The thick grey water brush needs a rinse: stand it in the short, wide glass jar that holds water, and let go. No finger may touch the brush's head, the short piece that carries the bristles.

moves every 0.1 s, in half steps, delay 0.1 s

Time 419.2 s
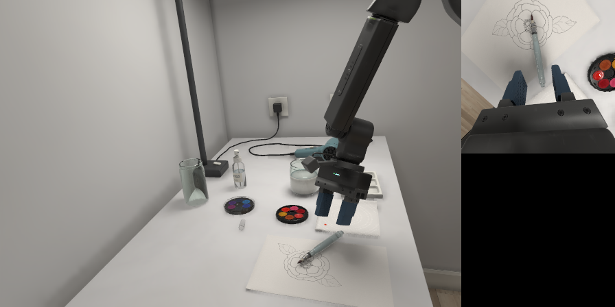C521 R547605408464589472439500579044

R505542505
R502532502
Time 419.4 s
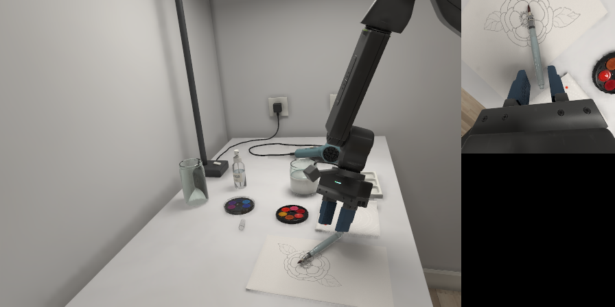C521 R548611408464589473439500579031

R500524500
R500518500
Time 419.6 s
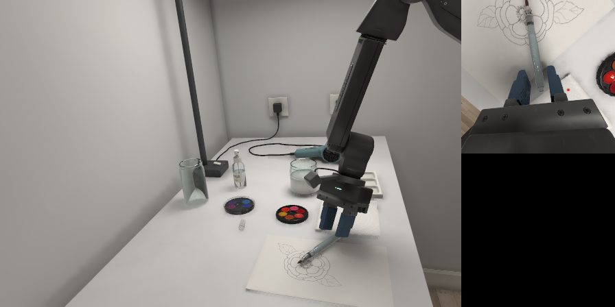C521 R548614408464589473439499579031

R500510500
hold
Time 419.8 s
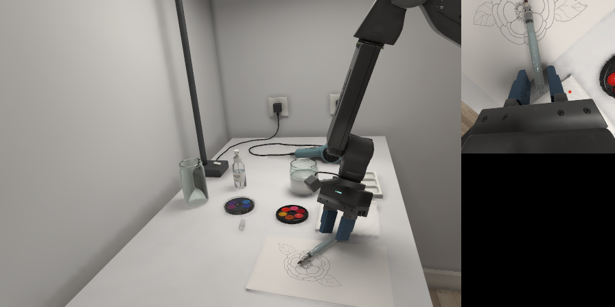C521 R548615408464589473439499579031

hold
R500500500500500500469
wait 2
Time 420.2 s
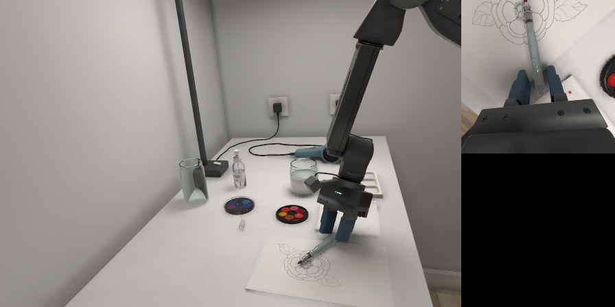C521 R548615408464589473439499579031

hold
hold
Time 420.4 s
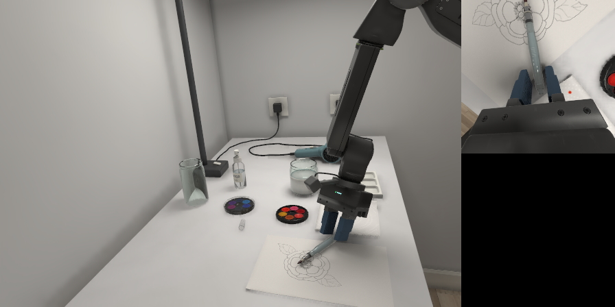C521 R548616408464589473439499579022

hold
hold
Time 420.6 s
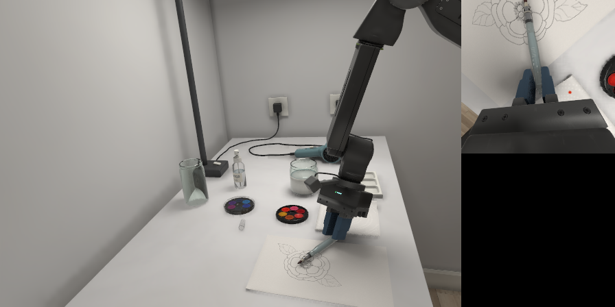C521 R548616408464589473439499579014

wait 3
R500482502500500502500
R501460506
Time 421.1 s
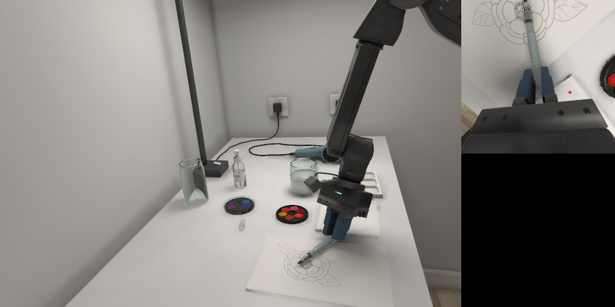C521 R548615408464589473439499579014

R501434516499496504500
R501412529501492504500
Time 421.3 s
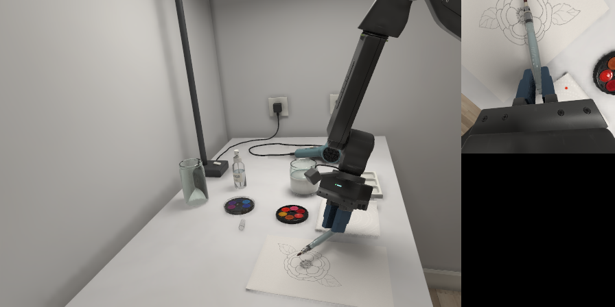C521 R548610409463589472439499579014

R503402549504488503500
R506404568508484500500
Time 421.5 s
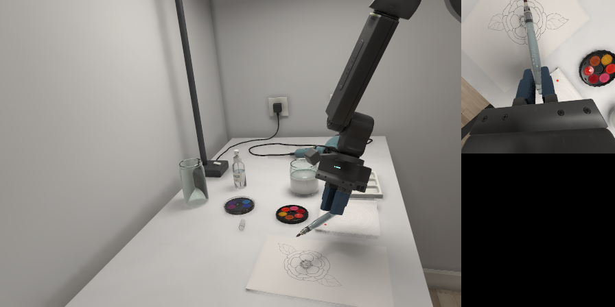C521 R548599413462588472436497577014

R506412587514482492500
R507420595519480485500
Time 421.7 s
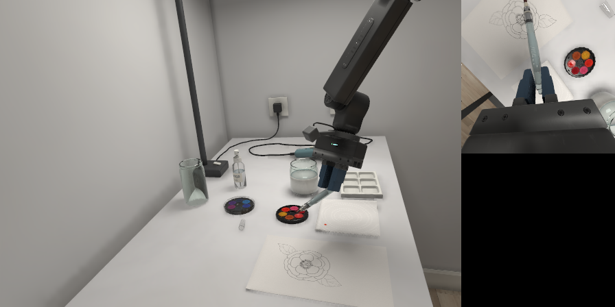C521 R548589421464589472431495572014

R507432601526480479500
R508444599529482475500
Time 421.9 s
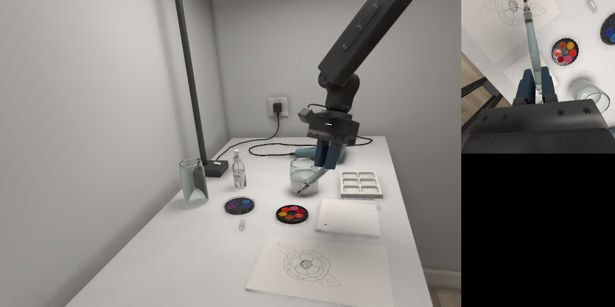C521 R549581432472593477425494566014

R507460581526486479500
R505474558519492483500
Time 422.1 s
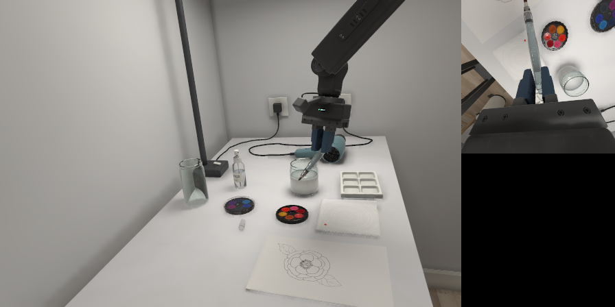C521 R550575442481597485421494561014

R502488531512496490500
hold
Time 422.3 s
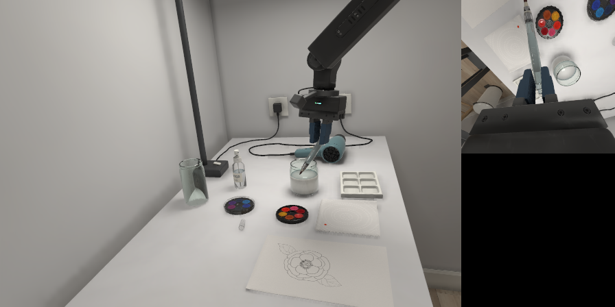C521 R550573447487599491419494559014

hold
hold
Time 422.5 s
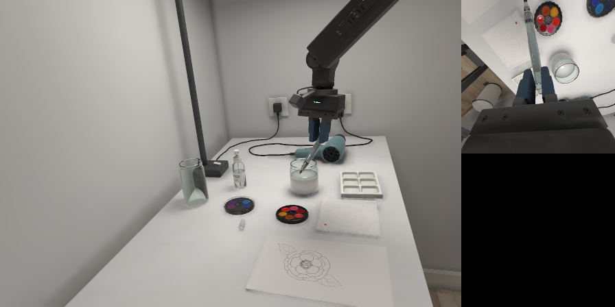C521 R550573447487599492419494558014

hold
R501494516505498495500
R503486539514496488500
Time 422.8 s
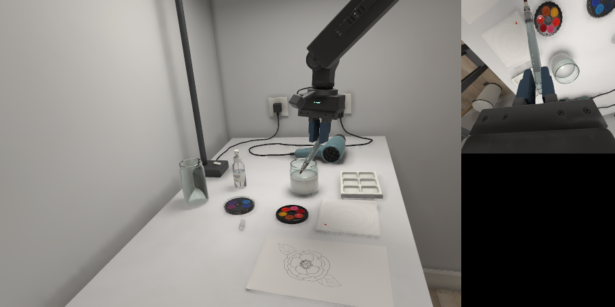C521 R550573448488599493419494558014

R506478566524494478500
R508474587534494470500
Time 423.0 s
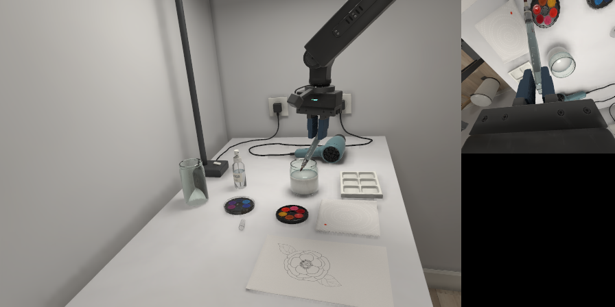C521 R551572451491600497418495557014

R511472602541496465500
R512476610548498462500
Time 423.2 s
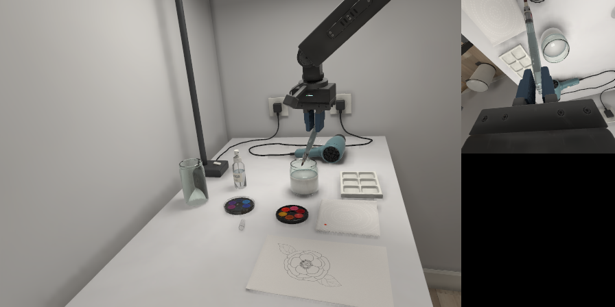C521 R552568463505599512416498554014

R510484608547502464500
R507498595542502471500
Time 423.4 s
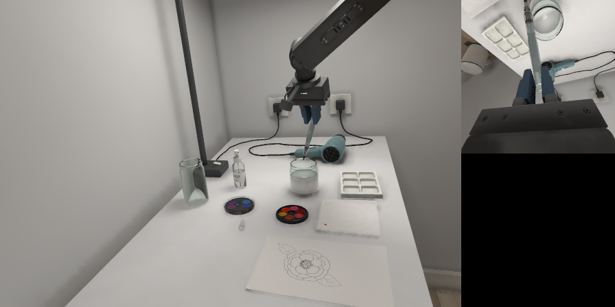C521 R553566472515596525415500553014

R503520562526502482500
R497544526512502492500
